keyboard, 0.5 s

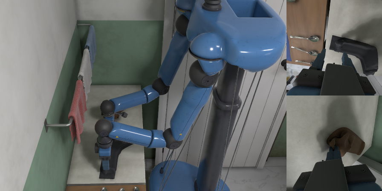R -164 1211 1337, 1 82 57, 1 -57 82, 4. L -151 1129 934, 0 100 0, -3 0 100, 55. Base. Camera 2014, 1 62 79, 100 -2 0

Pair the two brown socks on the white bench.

R> a1 r21 w8 k18 e2 j1
